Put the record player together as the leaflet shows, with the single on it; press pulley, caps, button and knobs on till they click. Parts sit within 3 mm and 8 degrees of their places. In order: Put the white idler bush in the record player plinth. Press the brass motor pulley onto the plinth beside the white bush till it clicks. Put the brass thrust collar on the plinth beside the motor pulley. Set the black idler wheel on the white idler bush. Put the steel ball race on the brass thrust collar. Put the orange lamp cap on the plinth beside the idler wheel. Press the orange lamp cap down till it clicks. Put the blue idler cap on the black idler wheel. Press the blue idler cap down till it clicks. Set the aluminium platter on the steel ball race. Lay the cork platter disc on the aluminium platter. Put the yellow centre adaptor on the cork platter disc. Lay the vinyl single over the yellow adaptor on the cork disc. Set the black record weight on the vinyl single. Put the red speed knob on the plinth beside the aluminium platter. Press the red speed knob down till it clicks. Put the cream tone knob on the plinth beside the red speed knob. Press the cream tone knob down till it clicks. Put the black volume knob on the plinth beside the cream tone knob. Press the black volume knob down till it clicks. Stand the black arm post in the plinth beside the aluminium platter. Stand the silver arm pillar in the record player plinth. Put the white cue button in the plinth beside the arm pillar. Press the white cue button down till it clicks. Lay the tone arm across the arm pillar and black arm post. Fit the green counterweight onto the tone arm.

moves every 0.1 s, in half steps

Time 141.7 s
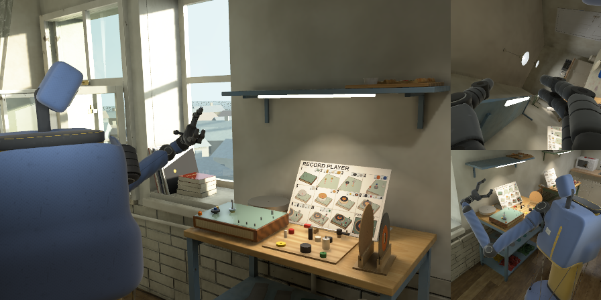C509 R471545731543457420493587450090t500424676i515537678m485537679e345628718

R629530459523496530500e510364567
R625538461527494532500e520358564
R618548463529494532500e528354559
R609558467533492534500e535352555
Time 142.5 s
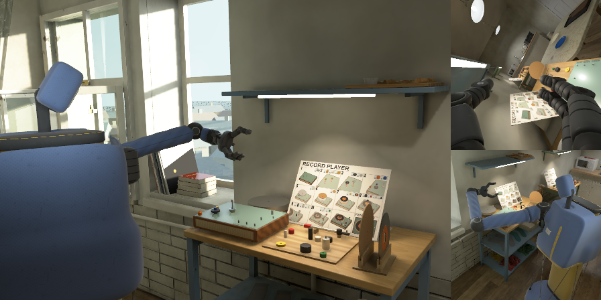C509 R518573720556514418456588485090t500424676i515537678m485537679e361575739

R550612526552484534500e545340511
R532612546553484533500
R513606564554484531500
R498598578553484528500
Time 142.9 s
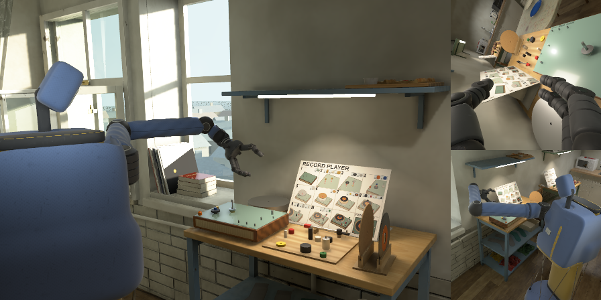C509 R526594727556548432439579506090t500424676i515537678m485537679e369545740

R488580586551486524500
R482562589549488521500
R480544588546488514500
R481536586544490510500
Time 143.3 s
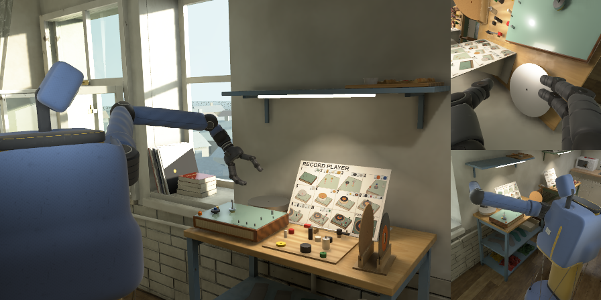C509 R524612746550575458426563524090t500424676i515537678m485537679e375525737

R488532579539492507500
R497536563531494504500
R505546532518496502500
R510554507
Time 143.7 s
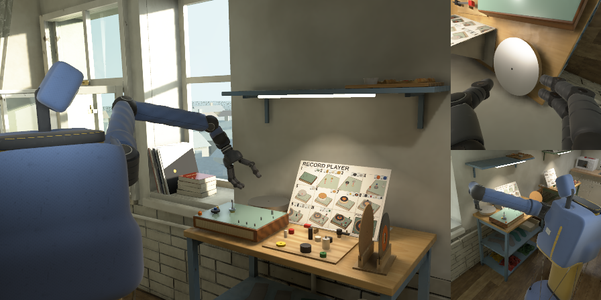C509 R522620761549585479423553535090t500424676i515537678m485537679e379521736

R511558491
R510556485500498500500
R509550482
R508540484498500499500
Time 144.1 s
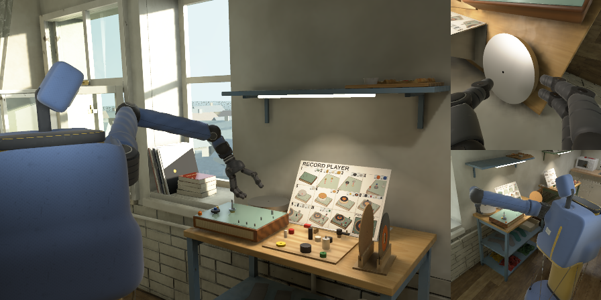C509 R525635759549585479422553534090t500424676i515537678m485537679e382529739

R504520491
R501504496500500500500
hold
hold
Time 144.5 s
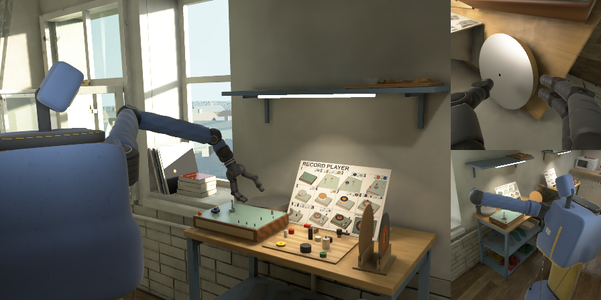C509 R525638758549585479422553534090t500424676i515537678m485537679e382531740

hold
hold
R499496502
hold
hold
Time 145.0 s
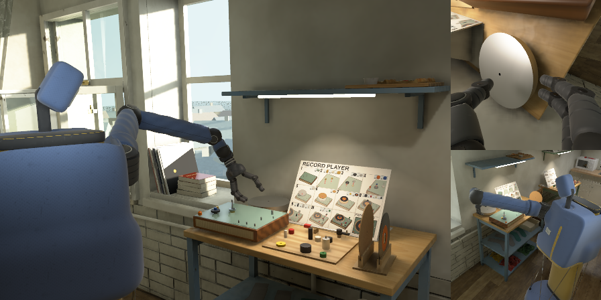C509 R525638759549585479422553534090t500424676i515537678m485537679e382531740

hold
R502514497
R507534497
R508538496
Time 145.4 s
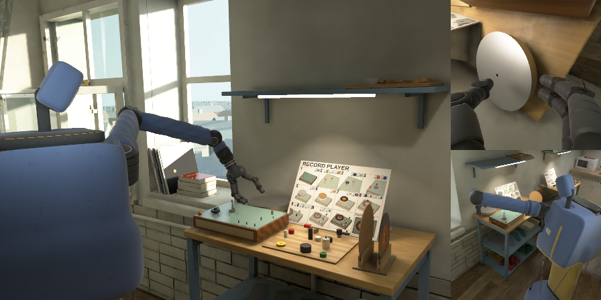C509 R526640759549585479422553534090t500424676i515537678m485537679e384533740

R507526497
R503512495501500498500
R504502493499500494500
R507496493497500491500
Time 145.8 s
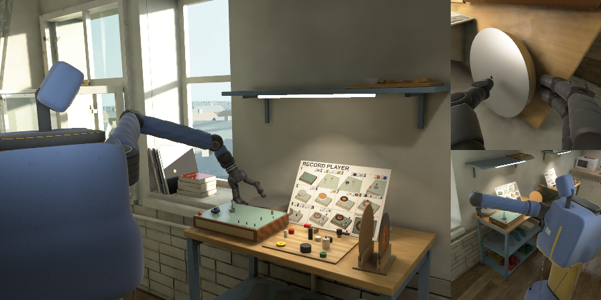C509 R528646758550584478423554534090t500424676i515537678m485537679e384537741

R511494495493500486500
R511492495490500479500
R509492494489500476500
R508488491488500471500
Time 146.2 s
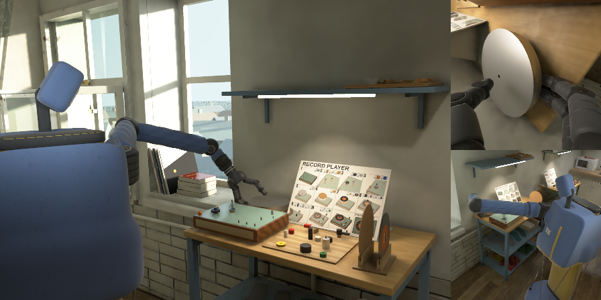C509 R530645758559577474430564531090t500424676i515537678m485537679e377547742

R508488491487500469500i500499500m500500499
R506488494485500468500
R509486494485500468500m500499499
R505488496488500468500m500499499
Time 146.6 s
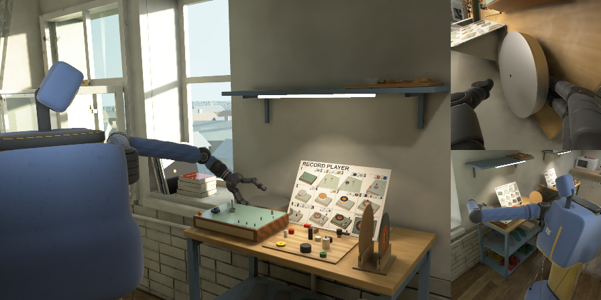C509 R532643756573560467445580524090t500424676i515537678m485537678e366565741

R503488495488500468500m500498499
R499490497485498468500m500498500
R502490497485500468500
R501490498487500469500m500500502
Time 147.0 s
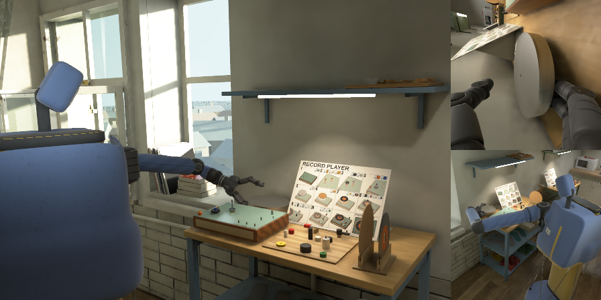C509 R533641756586535462467594514089t500424676i515537678m485536677e359585737

R502488497487500469500m500501502
R499486497488500471500m500501502
R501486496489500473500
R501486496490500479500m500499499
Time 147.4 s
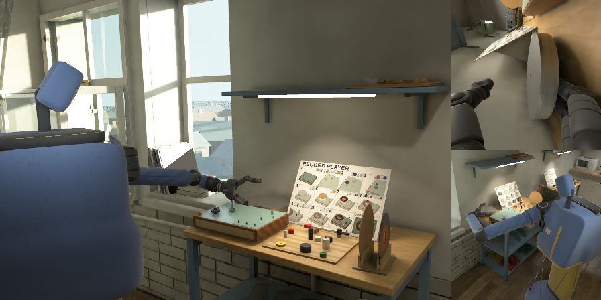C509 R533638756591514460487599506090t500424676i515537678m485538680e357603733

R499490497492500483500m500498498
Rm500497497
Rm500497496
hold
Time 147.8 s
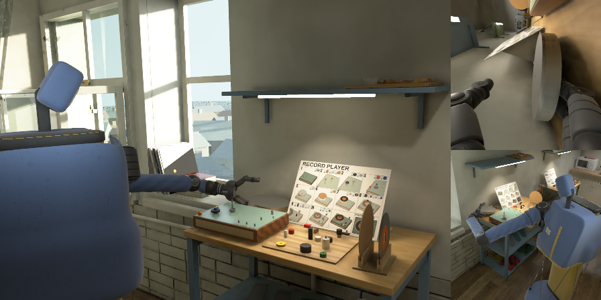C509 R534637756591506460495600502090t500424676i515537678m485536677e356610730

Rm500499499
R499496497t500512501m500500502
Rt500542501m500500504
Rt500540502m500500504
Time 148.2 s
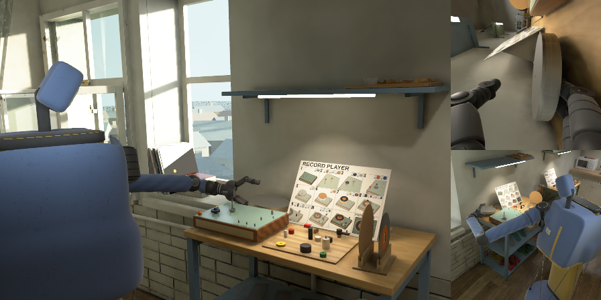C509 R534637756591506460495600502066t500448678i515537678m485537678e356610730

Rt500548492m500500502
Rt500548480m500501500
Rt500545475m500499498
Rt500536473i500500499m500498496
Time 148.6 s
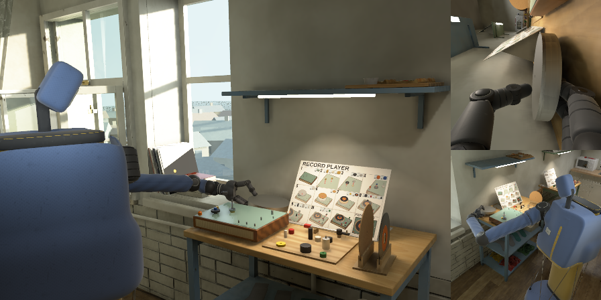C509 R534637756591506460495600502009t500505658i515537678m485537679e356610730

Rt500528476m500497496
Rt500523479i500499499
Rt500520482i500496499m500494499
Ri500489500m500489501
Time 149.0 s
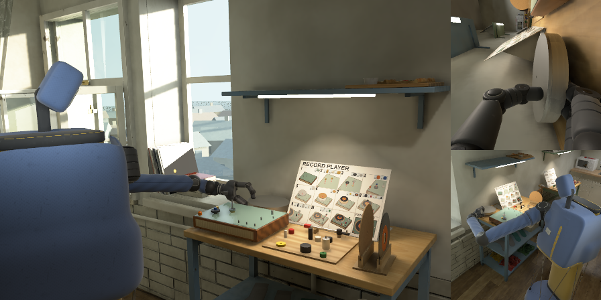C509 R534637755591505460495600502003t500518651i515544678m485543676e357610730

R498500499500500500500i500481499m500482502
R498502499m500484503
R498500499t500518479i500483499m500482503
R498484499
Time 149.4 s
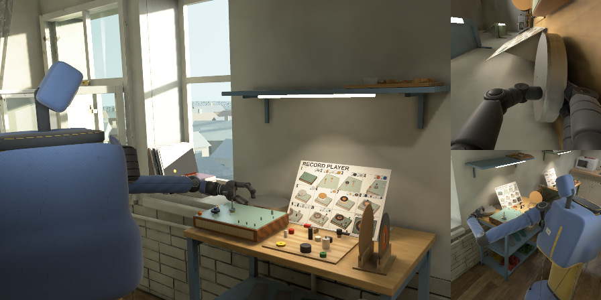C509 R534636756591503460497600501004t500517653i515542678m485544680e357611730

R497468498500498500500
R495456497495498489500
R488448497491500477500
R478438486491506474500
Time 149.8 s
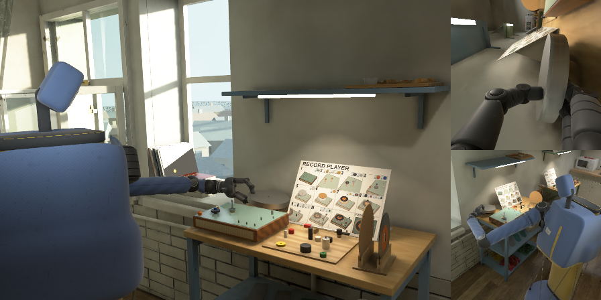C509 R533629756592496460504600498004t500520653i515546679m485546682e355615728

R471428476492510480500
R462420460494514487500
R453422447497518493500
R447434438498522496500
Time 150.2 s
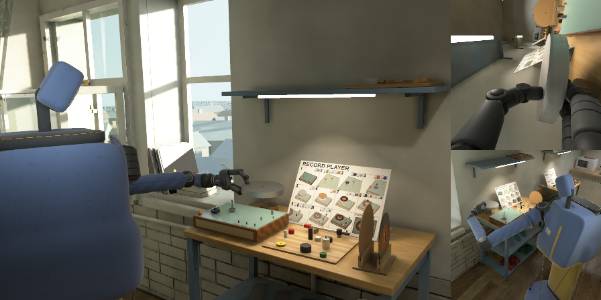C509 R524613746586487451511599493004t500520653i515546679m485546682e350615725

R444444436498526496500
R444462436498532496500
R445476435499536497500
R445486432499538497500
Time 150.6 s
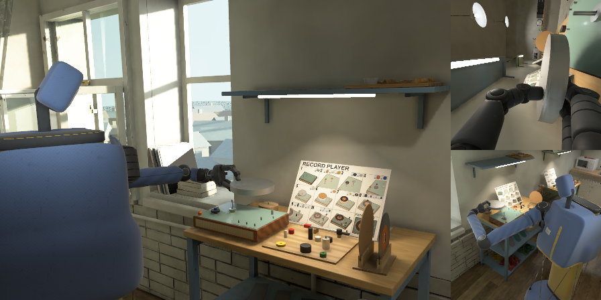C509 R513606735575487436510599491004t500520653i515547679m485547682e344608726

R442492428499540497500
R440496424498540496500
R442498425498538496500
R450502435499534497500
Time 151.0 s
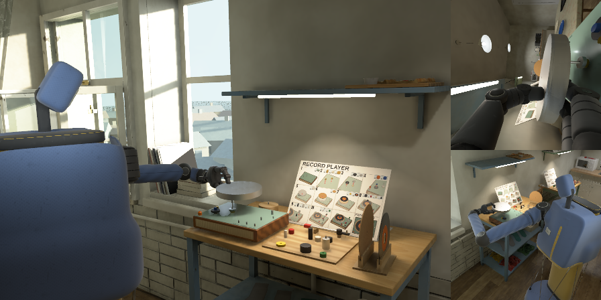C509 R499606717553486417508599488004t500521652i515547679m485547682e343600728

R461508450498530499500
R475520469498518499500
R489530483
R497520493
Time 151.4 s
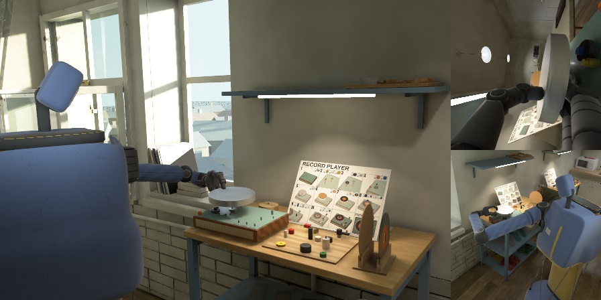C509 R494610712545486412506599487005t500520653i515547679m485547682e344595730

hold
hold
R498496496
hold
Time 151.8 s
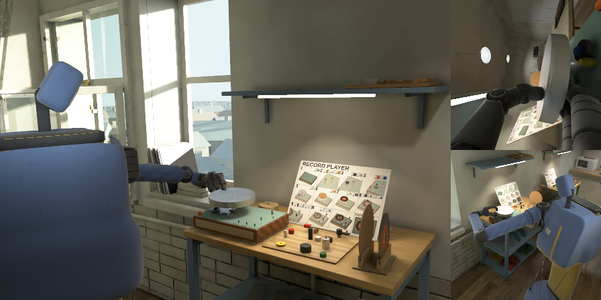C509 R494612712544486411506599488004t500521652i515547679m485547682e345594730

R499496497497500498500
R499496497
R499500497
R498500496497500498500
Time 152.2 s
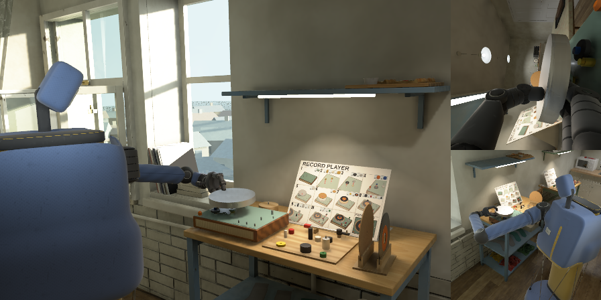C509 R495612712544486411506599487004t500521652i515548679m485547682e345595730

R498500496
R499500497
R499502497
R499504497
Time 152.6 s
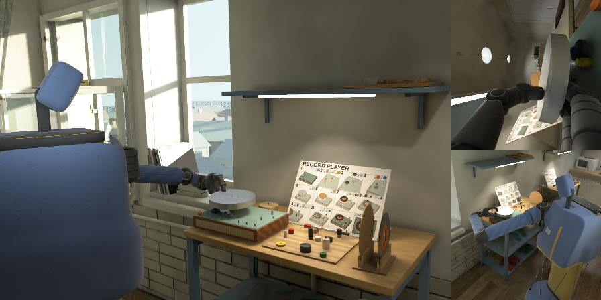C509 R494614712544485412507599487005t500520652i515547679m485547682e345595730

R499504497
R499506497
R499506497
hold
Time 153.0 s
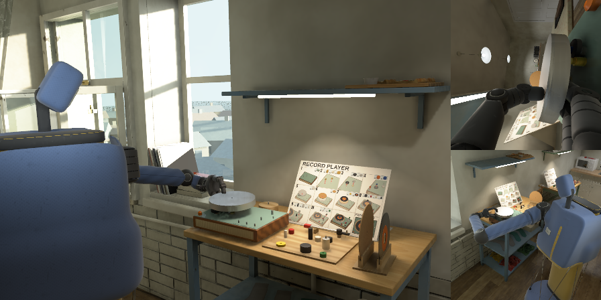C509 R494616712544485412507599487004t500521652i515548679m485548682e346595730

hold
R498496496
hold
hold
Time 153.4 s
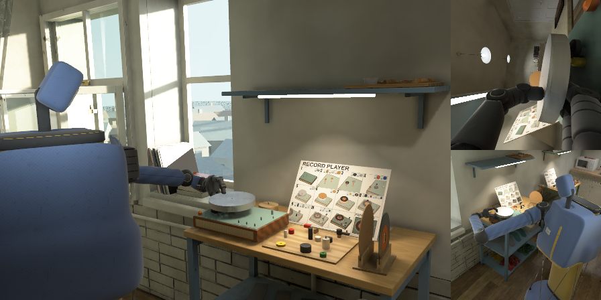C509 R494616712544485412507599487005t500520652i515547679m485547682e346595730

hold
Rt500483517i500512500m500509500
Rt500461527i500520499m500515499
Rt500461525i500526498m500520499
R501498496500500500500t500458517i500511499m500516498
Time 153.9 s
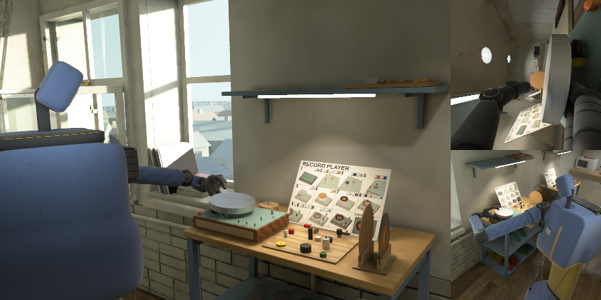C509 R494616712544485412507599486050t500490676i515564679m485561682e346596730

Rt500467505i500495499m500507497
Rt500467502i500488501m500494498
Rt500468497i500490500m500491498
Rt500470496i500486501
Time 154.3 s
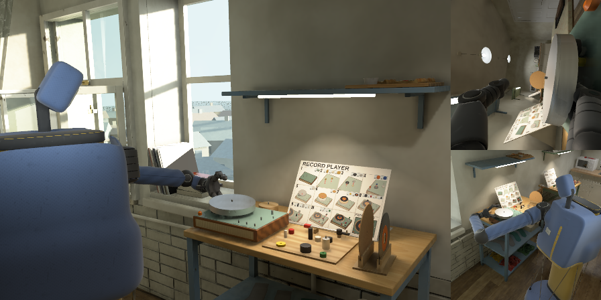C509 R494616712544485412507599486091t500450682i515562678m485564679e346596730

Rt500479496i500482501
Ri500478500
Ri500477501
Ri500477500m500498500
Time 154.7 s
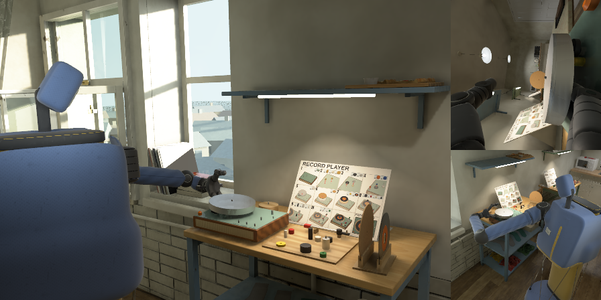C509 R494616712544485412507599486106t500430678i515555679m485561678e346596730

Ri500478499m500498499
Ri500481498
Ri500484497
Ri500489497
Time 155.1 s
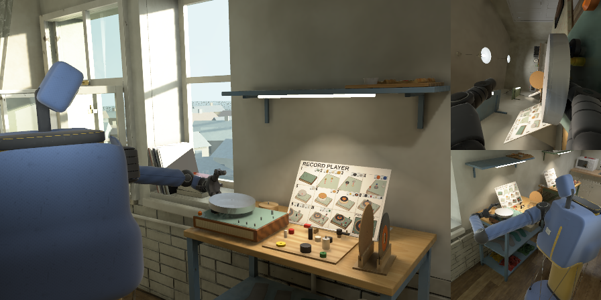C509 R495616712544485412507599487103t500429678i515551680m485559678e346595730

R499496497502500501500i500493497
R501502496507500504500i500498497
R502506494513500509500i500503499
R503508492516500508500i500508500
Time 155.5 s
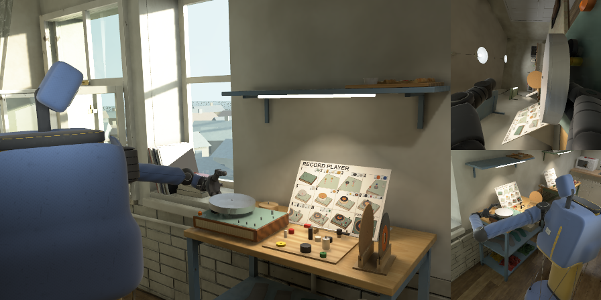C509 R495617712544489411505599490103t500429678i515550677m485559677e346589732

R504510491521500509500i500512502
R504510491526500512500i500509503
R503506492532500517500i500505503m500499500
R500504493535500519500i500496501m500498499e530368513
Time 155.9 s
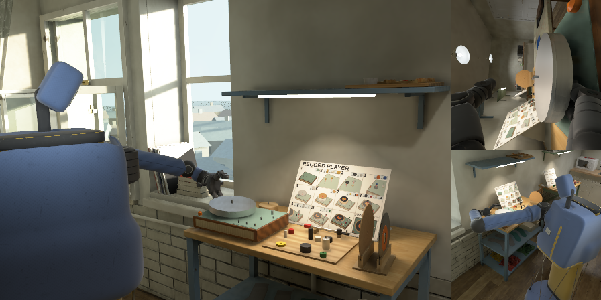C509 R496620710545509411496600509108t500429678i515561680m485559677e350569735

R499502494537500517500i500492499
R498502499537500517500i500489497
R498504503538500518500i500490497
R495504504535500519500i500491497
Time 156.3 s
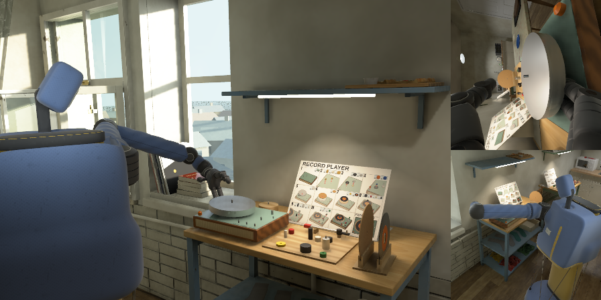C509 R496623710542536417484593532103t500429678i515553678m485555677e355543735

R494504506532500517500i500495499
R493502507529500514500i500499501
R492500512526500512500i500504504
R492498512522500510500i500504504
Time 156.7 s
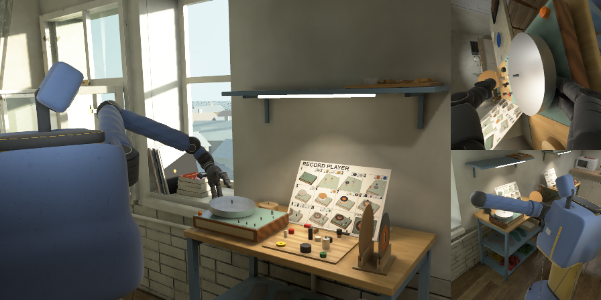C509 R495624712538554425476584548103t500429678i515553678m485556676e362523732

R493498507519500511500i500505503
R495498504516500508500i500506502m500499500
R497496505514500507500i500507500
R496496507514500507500i500508497m500498499
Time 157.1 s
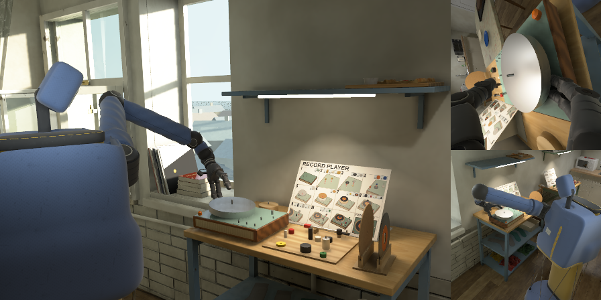C509 R494625714534565432471576558105t500429678i515555682m485558676e366513730

R494494508514500507500i500509494m500498499
R494486506511500505500i500511493
R495472504509500504500t500502500i500501496
R496450502t500505500i500495501
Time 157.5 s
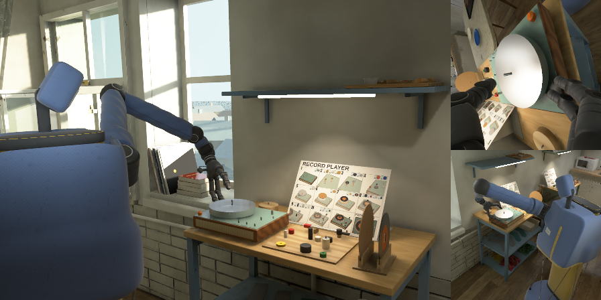C509 R493623716531573439467569565108t500429678i515564675m485555676e368505727

R498442499t500507500i500493503
R498460496i500495503
Rt500504499i500497501
hold
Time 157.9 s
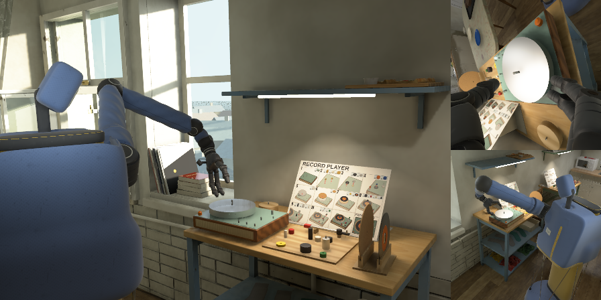C509 R492615716531573439467568566098t500436677i515558678m485555676e367500724

hold
Rt500501500
hold
hold
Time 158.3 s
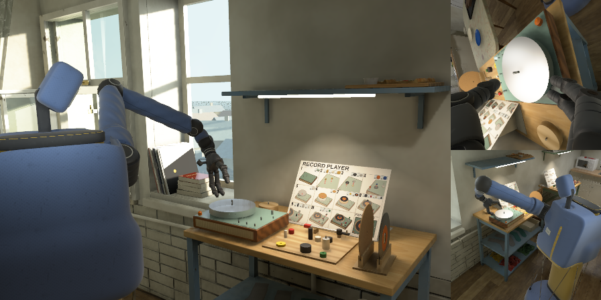C509 R492615716531573439467568565096t500437677i515557678m485555676e367500724

hold
R494472501t500503500i500498500m500496503
R490444508t500511500i500490500m500487503
R490414508500502500500t500513500i500488500m500486502
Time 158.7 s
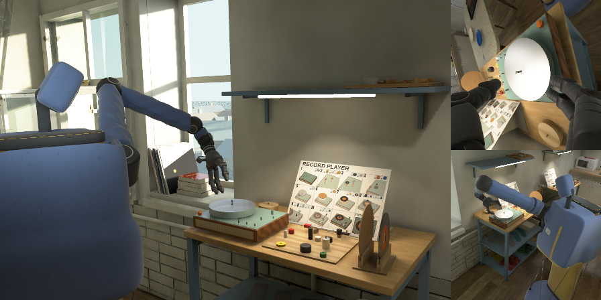C509 R492610718531573439467568565089t500441677i515554678m485552678e365498722

R498396499494504498500t500511499i500488500m500488500
R513396463483508493500t500511500i500488500m500488500
R524408425472512491500t500511500i500488500m500488500
R522424409462514492500t500512500i500488500m500488500e481580540
